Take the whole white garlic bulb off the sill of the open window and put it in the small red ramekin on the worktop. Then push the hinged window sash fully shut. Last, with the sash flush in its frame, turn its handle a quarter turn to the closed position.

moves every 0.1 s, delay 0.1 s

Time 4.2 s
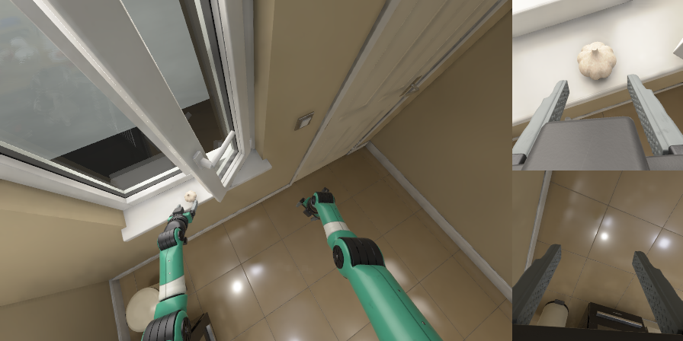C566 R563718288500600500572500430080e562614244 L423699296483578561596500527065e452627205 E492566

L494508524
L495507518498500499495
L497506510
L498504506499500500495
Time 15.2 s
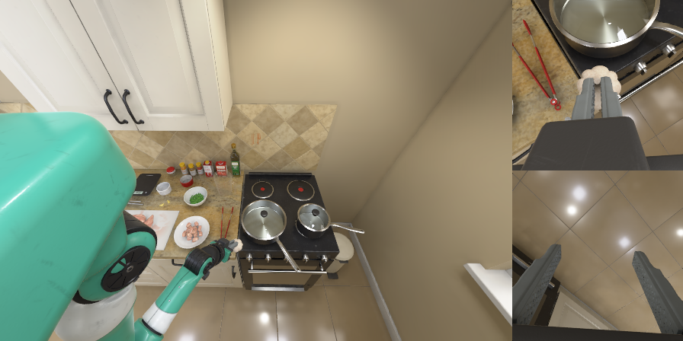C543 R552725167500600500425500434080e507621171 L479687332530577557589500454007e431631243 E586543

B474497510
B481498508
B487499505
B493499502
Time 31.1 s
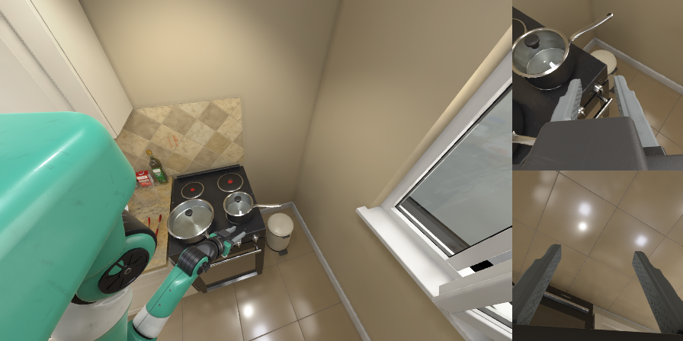C543 R552725167500600500425500434080e512621169 L485667336539562567586500449036e433630240 E586543

B565462470
B564463471
B562463472
B561465473
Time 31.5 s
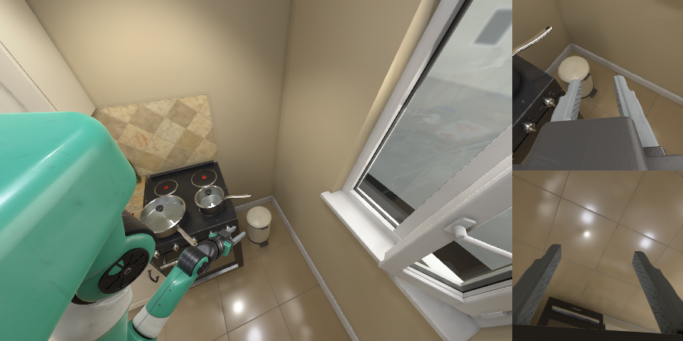C543 R552725167500600500425500434080e512621169 L485667336539562567586500449036e433630240 E586543

B559466473
B558467474
B555468475
B553469476
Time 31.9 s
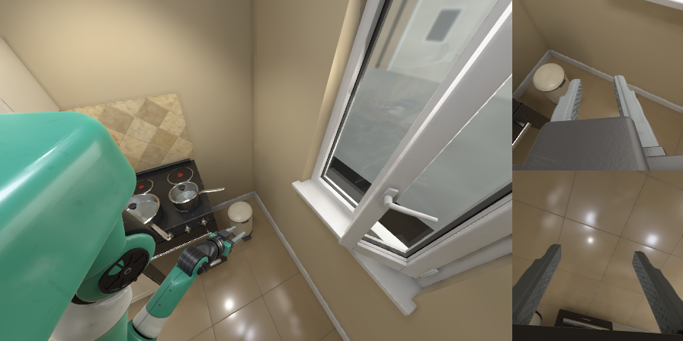C543 R552725167500600500425500434080e511621169 L485667336539562567586500449036e433630240 E586543

B550471477
B548473478
B545474479
B542476481
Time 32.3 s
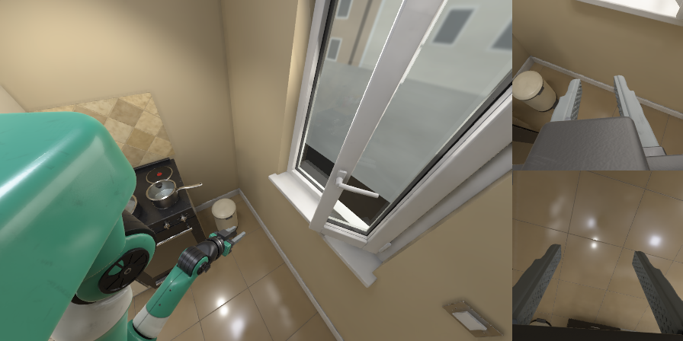C543 R552725167500600500425500433080e509621171 L485667336539562568586500449036e430630241 E586543

B539478483
B536480484
B532482485
L500500500 B528484487
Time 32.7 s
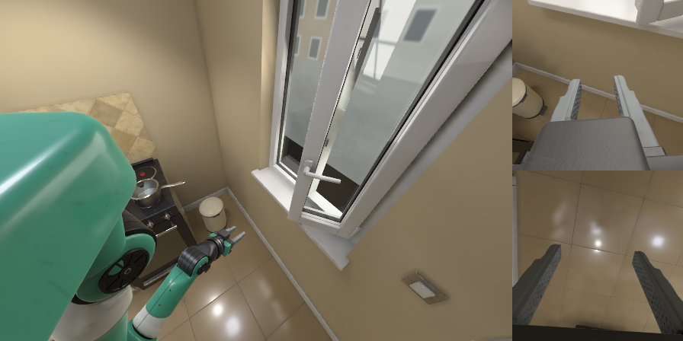C543 R552725167500600500425500433080e510621170 L485667336539562567586500449036e431630241 E586543

B524486489
B521488491
B517491492
B514493494
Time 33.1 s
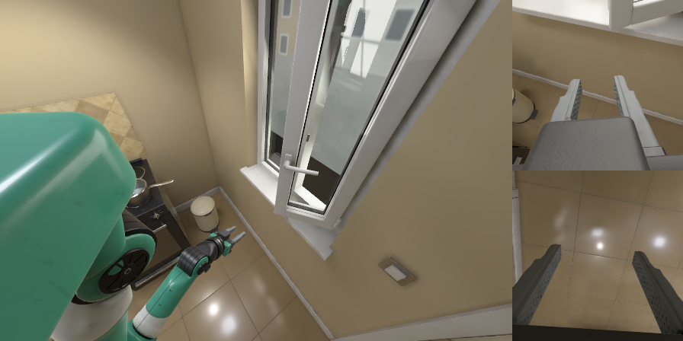C543 R552725167500600500425500433080e509621170 L485667336539562567586500449036e430630241 E586543

B510495496
B505497498
hold
hold
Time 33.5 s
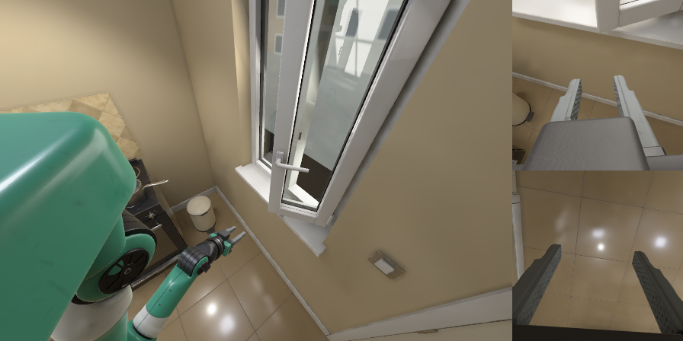C543 R552725167500600500425500433080e509621171 L485667336539562568586500449036e429630242 E586543

hold
hold
L502499502500499498500
L504497506500497496516
L509493511500494493500
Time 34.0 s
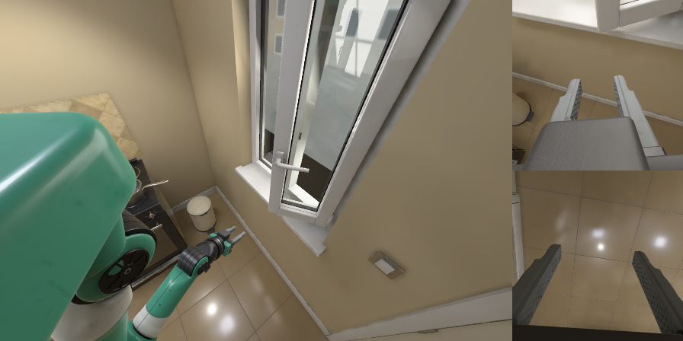C543 R552725167500600500425500434080e509621171 L485667336540562568587499450036e430630242 E586543

L513489516499491489500
L517486519499489485500
L519483521499488483500
L521482520499488482500
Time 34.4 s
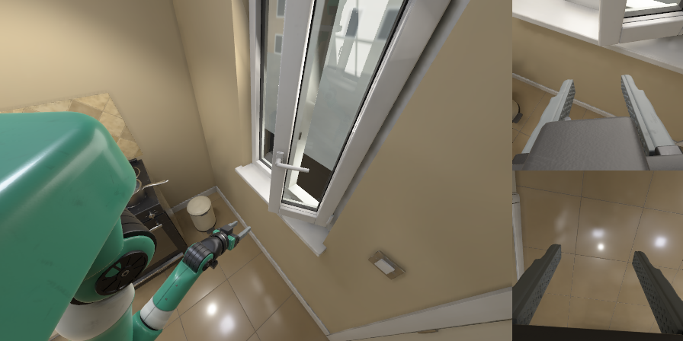C543 R552725167500600500425500434080e509621171 L490663342540557572591486460052e430633249 E586543

L522480519499489481500
L523479517499489480500
L524478516499490480500
L525477514499491480500
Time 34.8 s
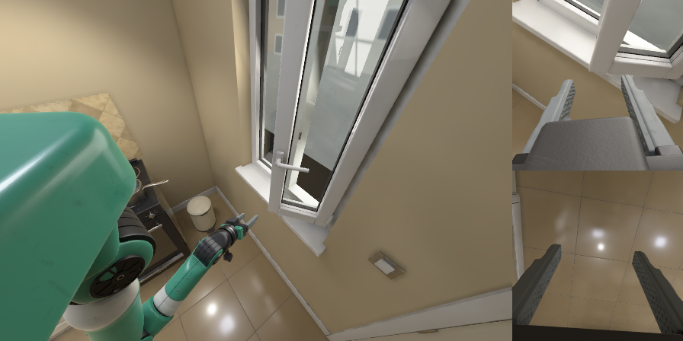C543 R552725167500600500425500434080e509621171 L498655349542547577589464474052e433636257 E586543

L525477513499492479500
L525476511499493479500
L526476509498493478500
L526475508498494478500
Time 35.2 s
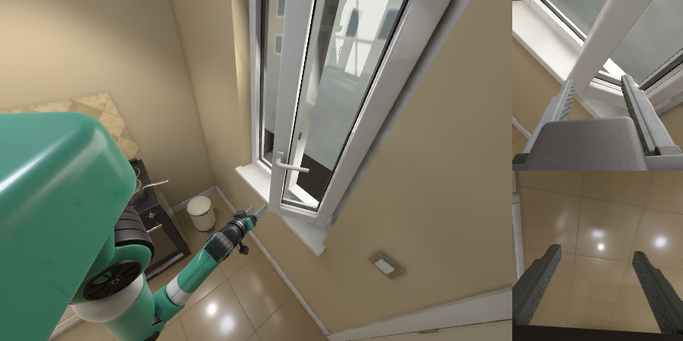C543 R552725167500600500425500434080e509621171 L508646354545536582577438484052e437638264 E586543

L525474506498494478500
L525473505498495478500
L525473503498496478500
L525473502497497478500
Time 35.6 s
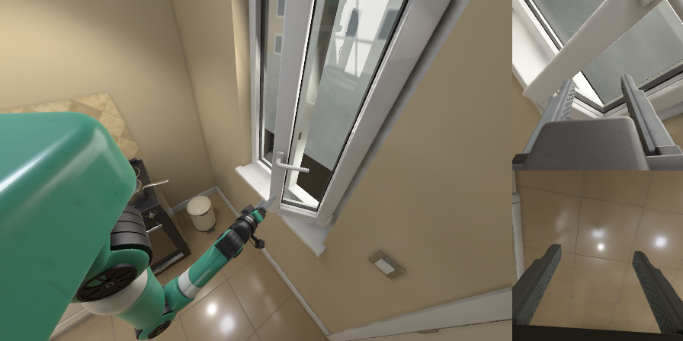C543 R552725167500600500425500434080e509621171 L516637356548526584561421490052e442640269 E586543

L525473500497498478500
L525473499497498478500
L524472497497499478500
L523472496497500478500
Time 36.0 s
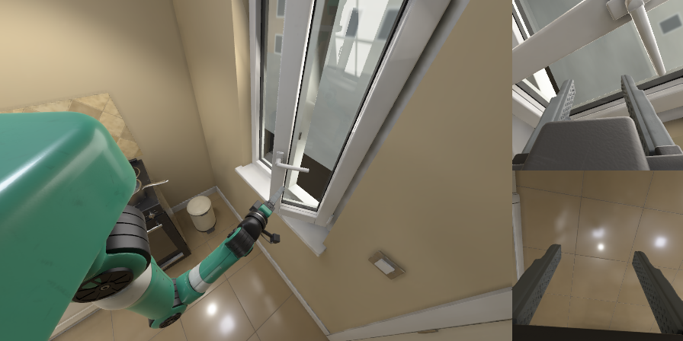C543 R552725167500600500425500434080e509621171 L526626356551514585534406495052e447640274 E586543

L522472495497500478500
L521474495497500480500
L518477495497501482500
L513483496497501487500
